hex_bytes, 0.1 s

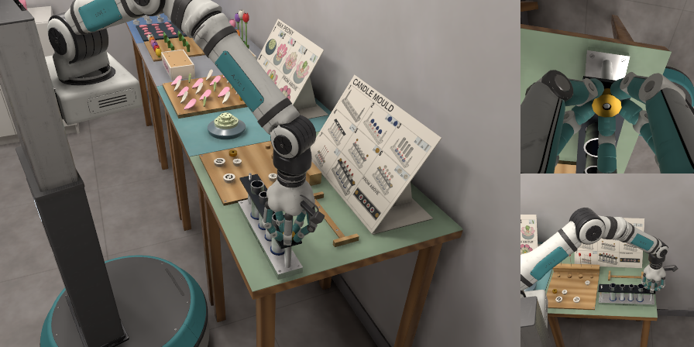R 62 690 771, 0 100 1, -91 -1 42, 22, tips 0 -20 146, 18 -5 146, 11 16 147, -11 15 147, -19 -6 147. Camera 799, 0 56 83, 100 0 0

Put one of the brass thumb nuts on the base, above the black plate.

7FC7F87CD8097FA7D6DB48007EC80681A7F980780D8138067F381A8077E67F9806
